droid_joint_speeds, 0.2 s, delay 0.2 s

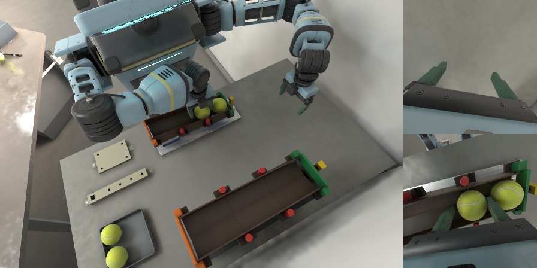R joints 137 1 -99 112 -78 76 108, 328 71 104, 0 1 -100, 0 100 1, 74. L joints 130 72 -97 107 -86 92 126, 470 405 111, -1 0 -100, 100 0 -1, 104. Torso joints 358. Base. Camera 764 -93 794, -44 15 -89, 45 89 -7

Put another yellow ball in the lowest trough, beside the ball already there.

[0.08, 0.02, 0.12, -0.03, 0.13, 0.10, -0.04, 0.33, 0.00, 0.00, 0.00, -0.01, 0.00, 0.00, 0.00, 0.06, 0.000, 0.000, 0.000, 0.00]
